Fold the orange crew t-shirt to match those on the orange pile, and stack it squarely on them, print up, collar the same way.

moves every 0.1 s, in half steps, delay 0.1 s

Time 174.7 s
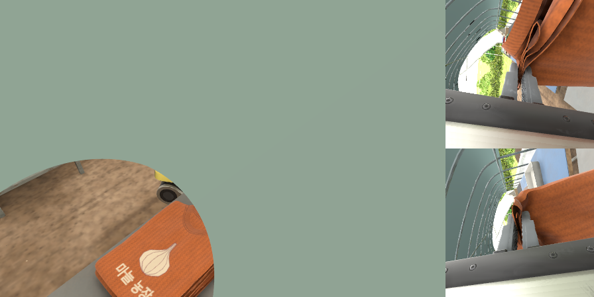C535 R610610496584519550484598490009e501594432 L581610541584519551484598490008e511578578

hold
hold
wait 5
B497500500
B487500500
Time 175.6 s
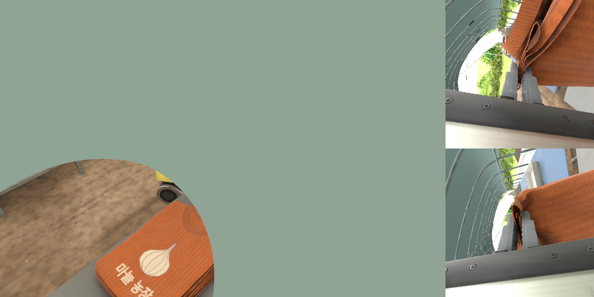C535 R610610496584519550484598490009e501594432 L581610541584519551483598490008e511578578

B472500500
B459500500
B449500500
B443500500
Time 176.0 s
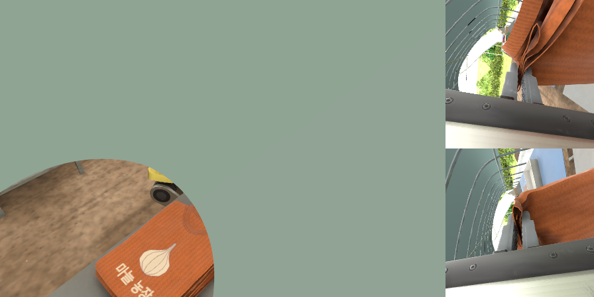C535 R597610498584519550484598490009e485594434 L567610542584519551484598490008e495578580

B441500499
B443500499
B449500500
B459500500
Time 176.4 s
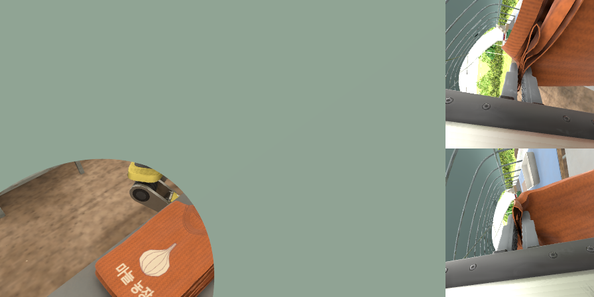C535 R571610500585519550484598490009e460594437 L542610545584519551484598490008e470578583

B471500500
B484500500
hold
hold
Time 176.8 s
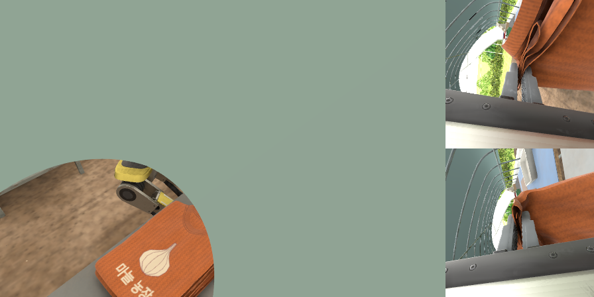C535 R560610502585519550484598490009e451594438 L530609546584519551484598490008e461578584

hold
hold
hold
hold
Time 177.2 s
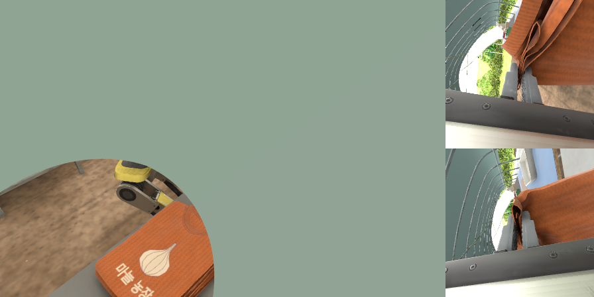C535 R561610502584519550484598490009e452594438 L531610546584519551484598490008e462578584

R500500500
hold
R500494500e500496498 L500494500e500494500
R500480500e500484498 L500482500e500482500
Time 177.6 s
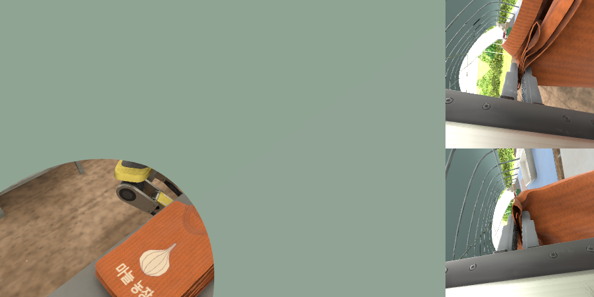C535 R560610502584519550484598490009e452594438 L531610546584519551483598490008e462578584

R500466500e500468498 L500466500e500468500
R500454500e503464497 L500454500e498458501
R500446498e504470491 L500446500e496456501
R500450498e503468495 L500452500e498458501
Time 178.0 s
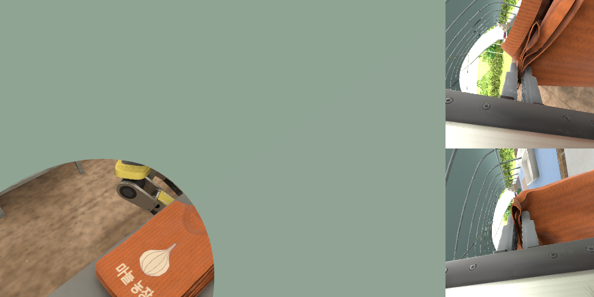C535 R560602502584519550484598490009e452587437 L531601546584519551483598490008e461569584

R500458498e500460500 L500458500e500460500
R502462500e500456502 L500462500e500460500
R502458500e500458502 L500460500e500460500
R500458498e500460500 L498460500e500460500
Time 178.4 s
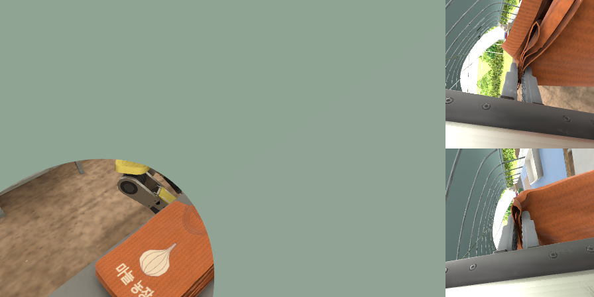C535 R560592502584519550484598490009e452578437 L531592546584519551483598490008e461560584

R500462500e500458502 L500462500e500460500
R500462500e500458502 L500460500e500460500
R500464500e499456504 L500464500e500460500
R500474498e496450509 L500476500e502464499
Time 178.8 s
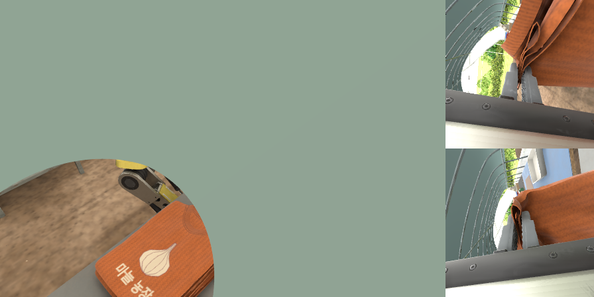C535 R560583502584519550484598490009e452569437 L531583546584519551483598490008e461552584

Re496470509 L500492500
hold
L500500500
R500494500
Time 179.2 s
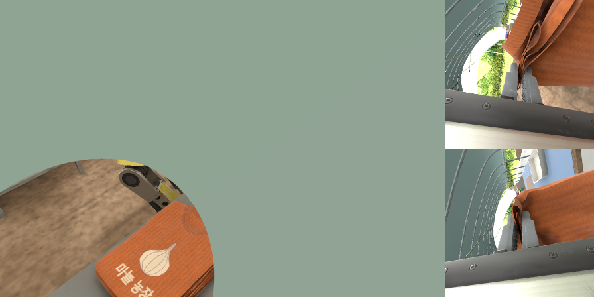C535 R561582502584519550484598490009e452565438 L531581546584519551483598490008e462549583

hold
hold
hold
B501500496
B501500488
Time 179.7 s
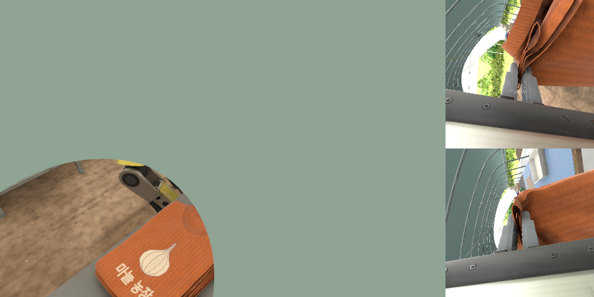C535 R560581502585519550484598490009e451566438 L531581546584519551483598490008e462549583

B500500479
L499498498 B500500471
R499498498 B500500463
B500500456
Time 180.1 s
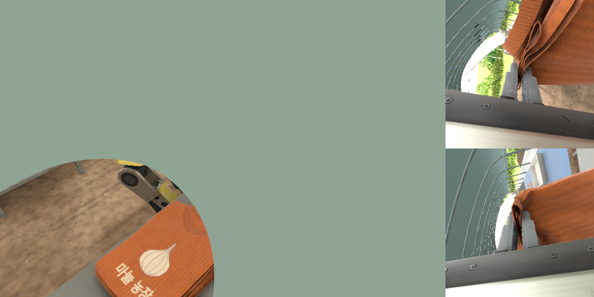C535 R558581491588519544483598491009e443566434 L532581537588519544483598491008e466549578

R499500496 L500500498 B500500449
R499498498 B500500442
B500500436
B500500432
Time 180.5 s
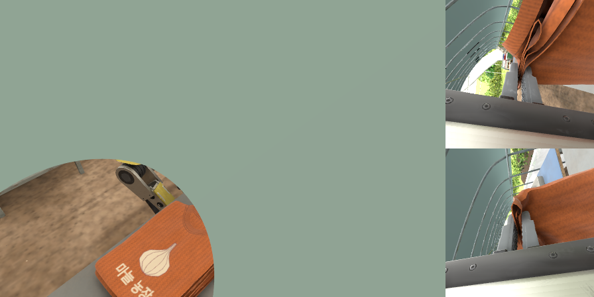C535 R548581466594519529482598494009e425566429 L531581516594519529482598494008e473549567

L498498500 B500500428
R499498498 B500500424
B500500421
B500500420
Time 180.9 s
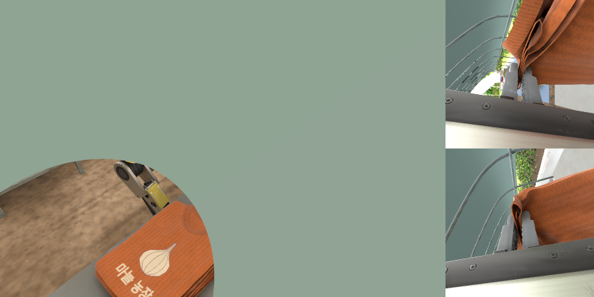C535 R529581435598519507481598498009e400566427 L523581488598519508481598498008e478549551

L500500500 B500500419
L500500500500502500500 B500500419
B500500420
B500500422
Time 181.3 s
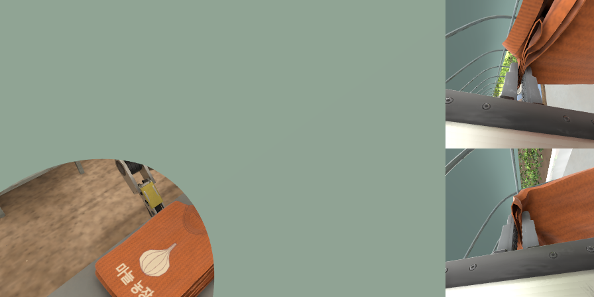C535 R500581408597519482482598503009e373566432 L508581461597519483481598503008e480549532

B500500425
B500500429
B500500433
B500500438
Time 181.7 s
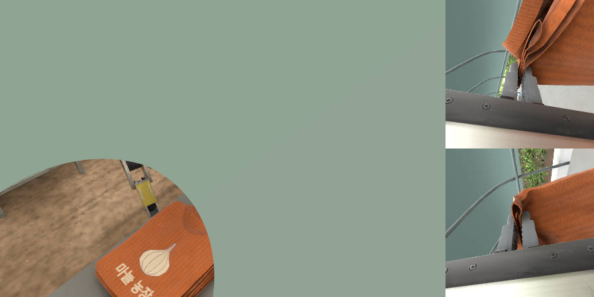C535 R469581390590519461483598507009e351566442 L488581440590519461482598507008e478549516

R502500500 B500500444
B500500451
R502498500 B500500458
L502500500 B500500465
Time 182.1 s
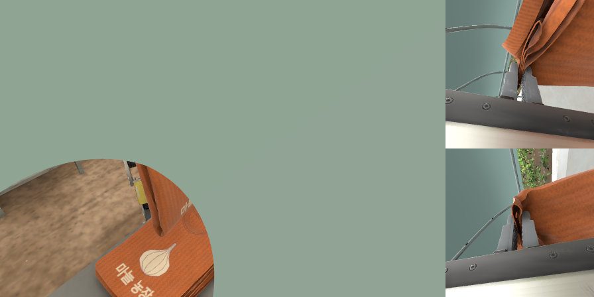C535 R444581381583519447484598510009e338566452 L471581427582519447484598510008e474549505

B500500473
R502500500 B500500481
L501500502 B500500490
L503500503 B503500497
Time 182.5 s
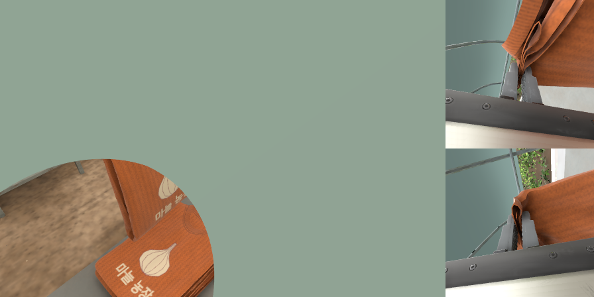C535 R433581379578519441485598511009e333565456 L463581423578519441485598511008e472549501

R502500499 B514500500
B530500501
L502502492502498500500 B544500501
B552500500
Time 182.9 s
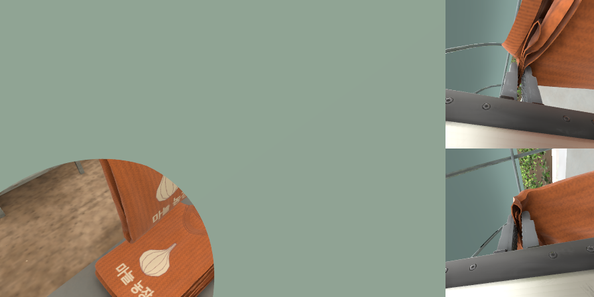C535 R435581371578518440485598511009e337565445 L466581415578519440484598511008e475549490

B553500500
B547500500
B537500500
B522500500
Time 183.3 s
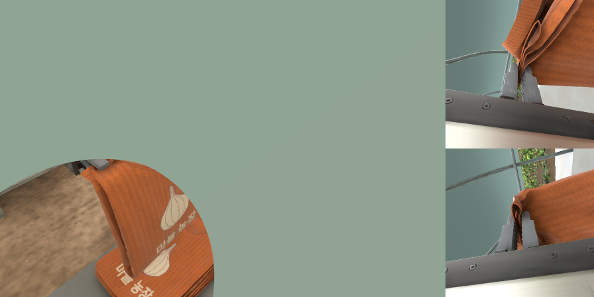C535 R442582349578519441485598511009e342566425 L472581393578520441484598512008e481549470

hold
hold
B500500500
hold
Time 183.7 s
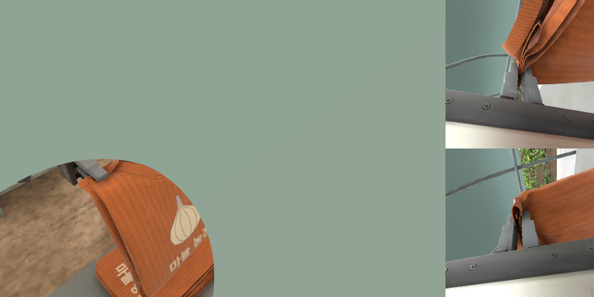C535 R442581346578518440485598511009e343565423 L472581390579519441484598511008e481549468

hold
hold
hold
R500500500
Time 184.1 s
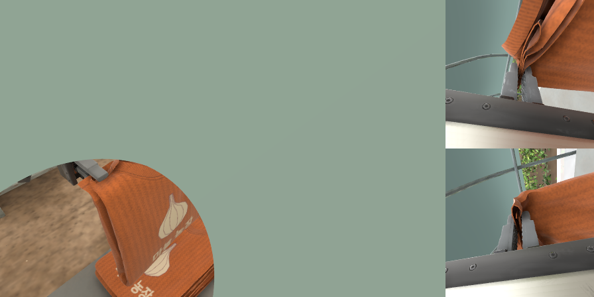C535 R443581346578519441485598511009e343565423 L473581390578520441484598512008e481549468

hold
hold
hold
hold
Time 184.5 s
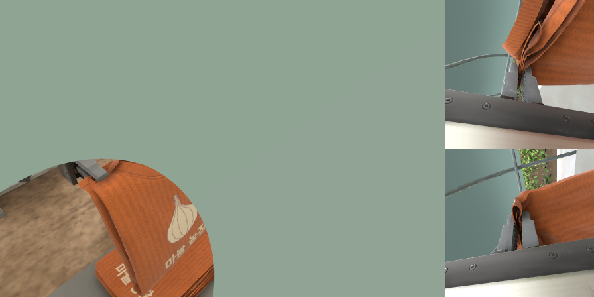C535 R443581346578519441485598511009e343565423 L473581389578520441484598512008e481549468

hold
L500500500
hold
hold
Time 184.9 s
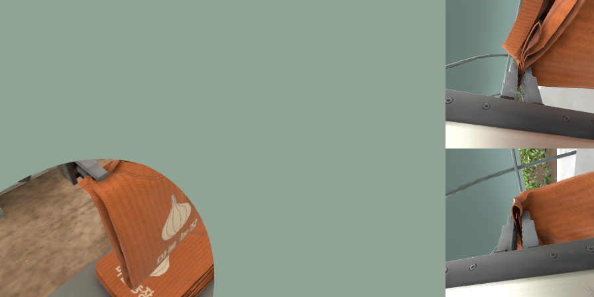C535 R443581346578519441485598511009e343565423 L473581389578520441484598512008e481549468

hold
hold
hold
hold
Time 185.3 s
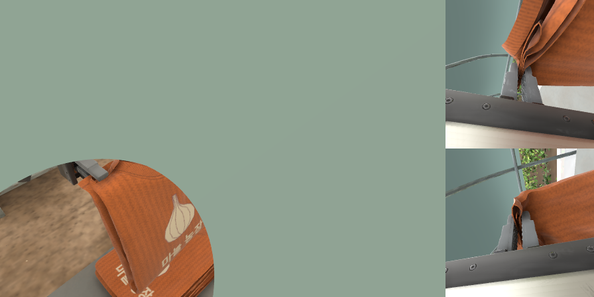C535 R443581346578519441485598511009e343565423 L473581389578520441484598512008e481549468

hold
hold
hold
hold
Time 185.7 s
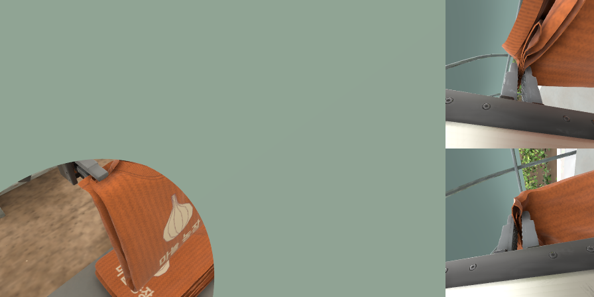C535 R443581346578519441485598511009e343565423 L473581389578520441484598512008e481549468

hold
R503504505500500498500 L500500498499504498500
R491500502497506495500e540442547 L499498494495508495500
R482492498496512493500e529452544 L502498492496510493500
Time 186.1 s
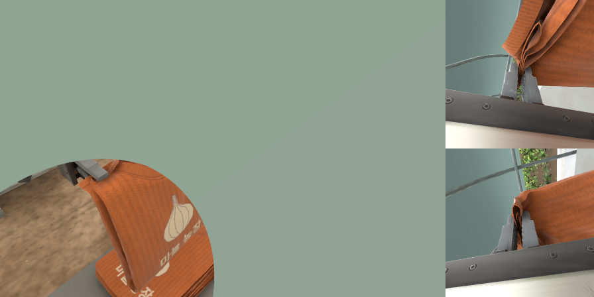C535 R443582346578518441486598511009e347559427 L473581389578518440486598511008e482549468

R479490495496514493500e505480522 L500498492496510493500
R482498498497510495500e492496506 L498500491495510495500
R484498500499512498500e488498507 L500500490497512497500
R482500506500516498500e491494512 L501500488500516498500
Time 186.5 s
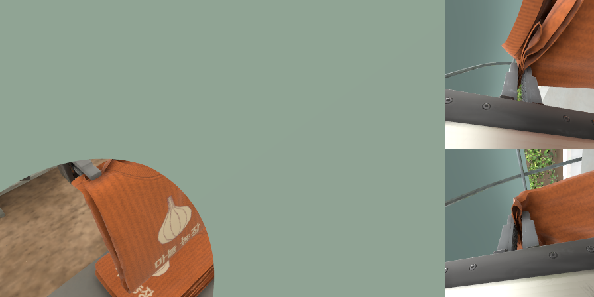C535 R439581346573513433491599508009e346557430 L473581387573513433490599508008e484549469

R478504507502518500500e494490517 L501502486502518500500e537510499
R473504508503520503500e493488519 L502504482503520503500e549516493
R471506508503522503500e495488519 L503506480503522503500e546514498
R473506510505522503500e499486520 L500504482504522501500
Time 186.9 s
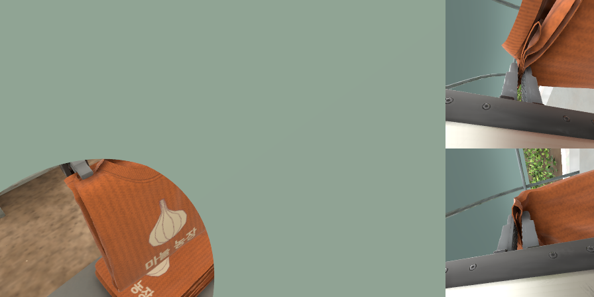C535 R434581347563514424491599511009e345554434 L473582383563515424490599511008e493552469

R473506510507520504500e501486521 L496504481505520503500
R475506509509520504500e503486521 L496506481509518504500
R475508509509520504500e506488520 L496506481509518504500
R475508510511520505500e506486520 L494506480509520504500
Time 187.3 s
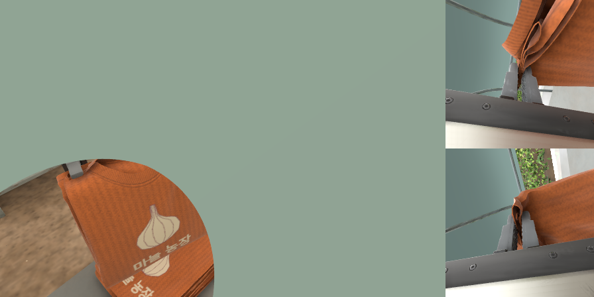C535 R428583350550520416490598518009e345552439 L473583379551520416490598518008e499554470

R475508510511520507500e508486520 L492506480511520507500
R475508509511518507500e508488518 L491506479511518507500
R475506509511518505500e505492514 L491506479509518504500
R473506508510520502500e498498508 L489506479510520502500
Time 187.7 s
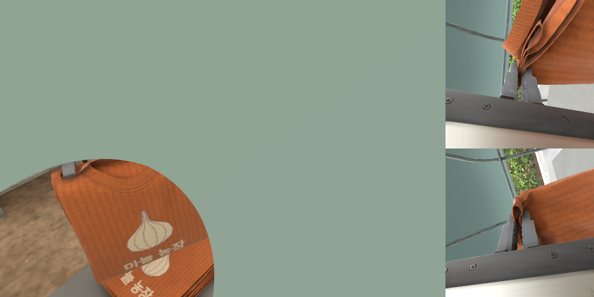C535 R422584352537529412489596527009e346549443 L471584374537529412489596527008e504556470

R471506508510520502500e494502501 L487506476510520502500
R470506505510520502500e489504495 L486506474510520502500
R470506505510520502500e488506491 L482506473510520502500
R470506505510520500500e488510489 L480506473510520502500
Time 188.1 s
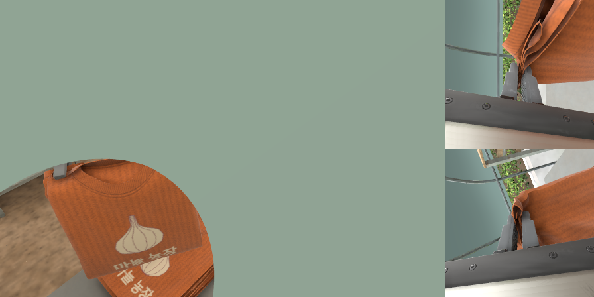C535 R416586353523536410492593535009e344550442 L468586369523536410492593535008e507559468

R470506505510520500500e490510489 L480506473510520502500
R473506508510520502500e493510488 L482506473510520502500
R475506509510520502500e495510485 L482504471510520500500
R479506509510520502500e500508484 L480506471508520500500
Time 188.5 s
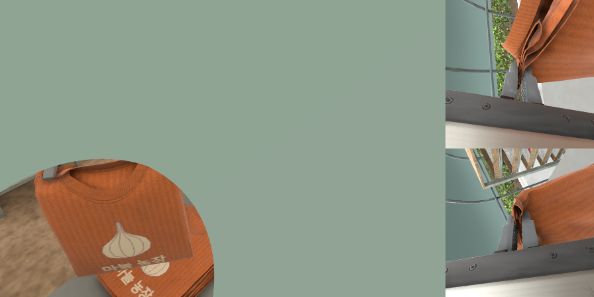C535 R410587355509543410496590543009e343552439 L463587363509543410496590543008e508562464

R483506510508520500500e506508485 L480506473508520502500
R485506513506522499500e508508485 L482506473506520501500
R487506513504522499500e510508482 L484506474504522499500
R487508511502522499500e510508482 L484508472502522499500
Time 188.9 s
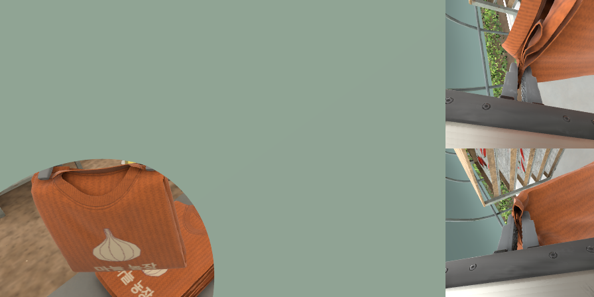C535 R406588358495548413504588548009e344554435 L459588357495548412503588548008e508566460

R487508511502522500500e511508480 L482508471502522499500
R489508512504522501500e513510478 L482508473504522499500
R489508512504522499500e513512478 L484508474504522499500
R489510512504522499500e513512478 L484508472502522499500
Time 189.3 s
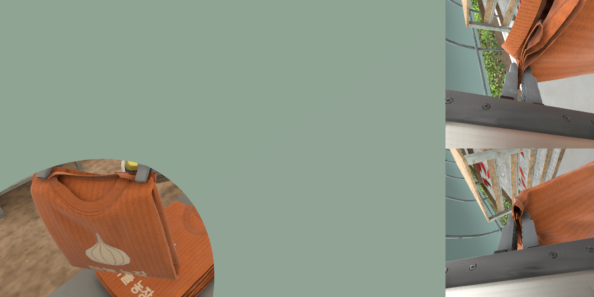C535 R403590360480550416512586549009e347556431 L455590350480550416512586549008e508572454

R489508510504522499500e515510481 L482508473502522499500
R489508510502522499500e519506488 L481508475502520499500
R491508510502522499500 L483508475502520499500
R495508511502522500500 L483508475502522500500
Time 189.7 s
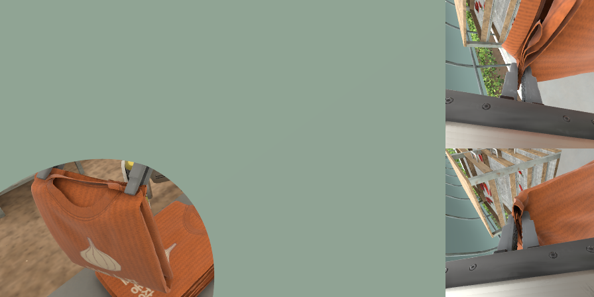C535 R401592363467552421521585548009e351558428 L451592344468552421520585548008e505579448

R496508509500522500500 L483508475500522500500
R498508510500522500500 L481508475499522498500
R501508513500522500500e535490506 L481508477499522498500
R503508513500522500500e539488507 L481508477500522500500
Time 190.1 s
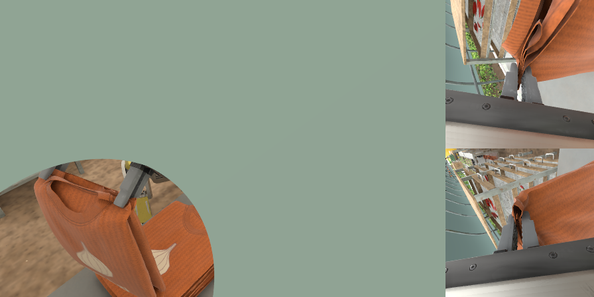C535 R400594365455553428528585545009e358557428 L447594339455553428528585544008e500586441

R505506514500520500500 L485508478500520500500
R504508511500516500500 L486506482500516500500
R501506506500512500500 L488504489498512500500
L495502497
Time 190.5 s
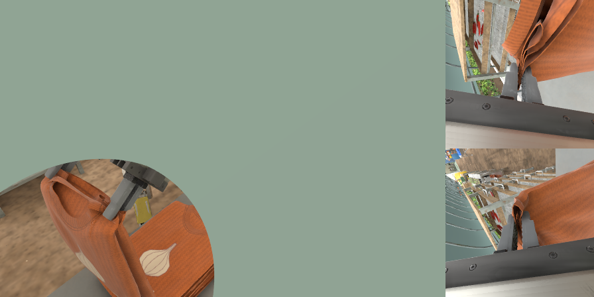C535 R401596367445553435534585540009e364556427 L444595335445553435534585540008e491590436

L500502500500502498500
hold
hold
hold
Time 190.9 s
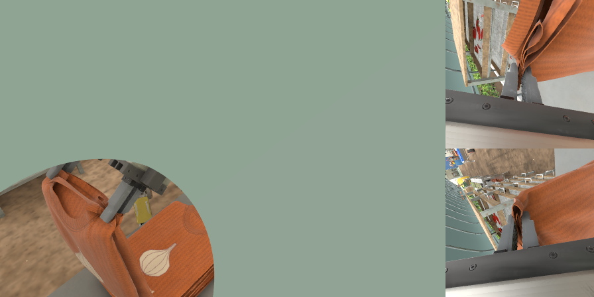C535 R401596368444553436534585540009e365556427 L443596335444553436535585540008e491590436

hold
hold
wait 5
R500504498500502498500 L498504491
R501510494 L495510485
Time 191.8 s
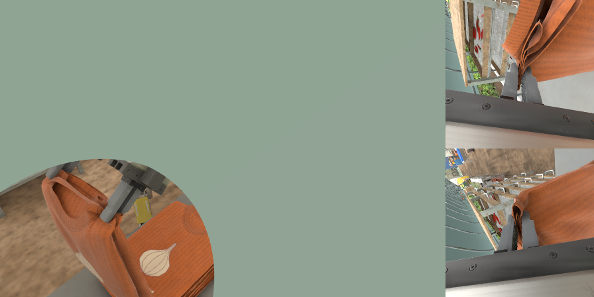C535 R401596368444553436535585540009e365557427 L443596334444553436535585540008e489590436

R500516490 L492516482
R501520488 L494520482
R500524492 L495522486500500500500
R499526496 L496526491
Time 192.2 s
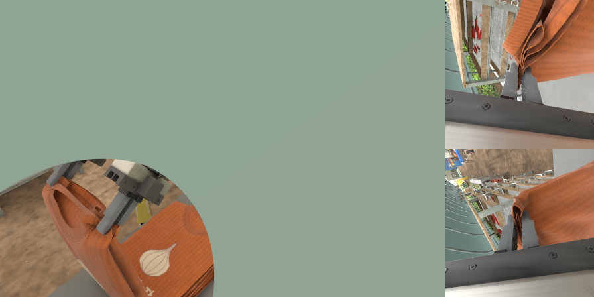C535 R401601365444553436535585540009e365558425 L442600330444553436535585540008e483592434

R498528500 L497528493
R500530500 L499530496
R501528502 L502528500
R503524505 L505524505
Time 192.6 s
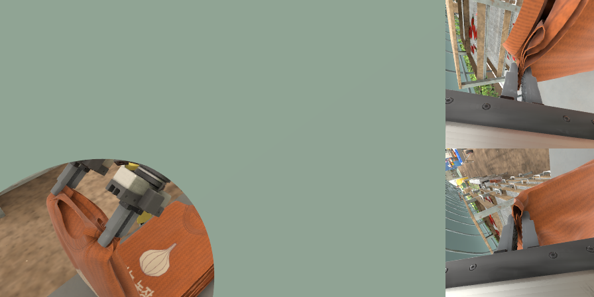C535 R401607365444553436535585540009e365560423 L441607329444553436535585540008e485596433

R508520510e510500500 L508518510
R513518515 L511518515
R518516519 L518518521
R519516523 L519516523
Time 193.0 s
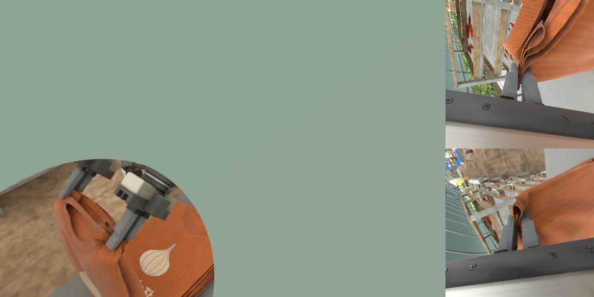C535 R404611368444553436535585540009e368561423 L444611332444553436535585540008e495598435

R521516524 L519516523
R519516523 L519516523
R518516521 L519516523
R518516521 L518516521
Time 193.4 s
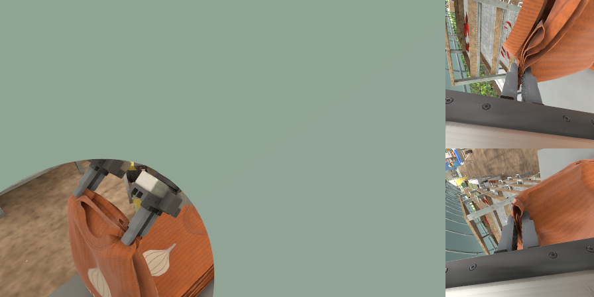C535 R408615373444553436535585540009e372561422 L448614337444553436535585540008e504599439

R516516520 L516518518
R514518518 L516518518
R516518518 L516516518
R516516518 L516516520
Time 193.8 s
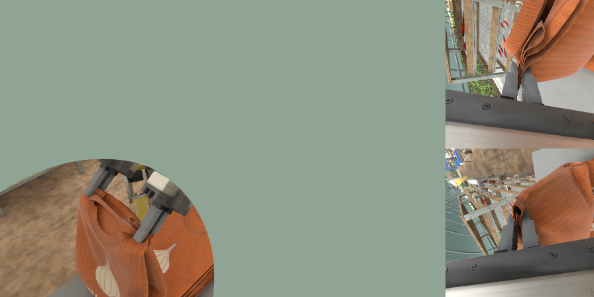C535 R412619377444553436535585540009e376562422 L452618341444553436535585540008e511601442

R516514518 L516516520
R516516518 L516516518
R514518518e521502505 L516516518
R514518518 L516516518
